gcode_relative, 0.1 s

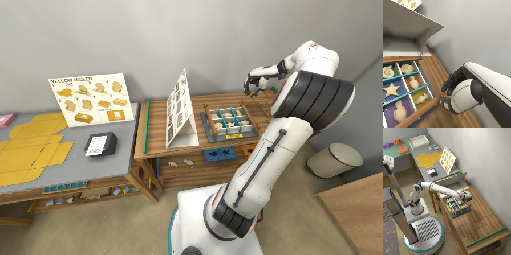R 597 -310 197, 5 1 -100, 86 50 5, 13, tips 22 49 176, 34 83 178, 9 83 178, -14 57 94, -30 56 85. Base. Camera 17 142 652, 64 -10 -77, -16 -99 0

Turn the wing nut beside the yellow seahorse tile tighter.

G91 G1 X7.9 Y0.4 Z-0.3 A0.3 B0.2 C6.9 S12.7
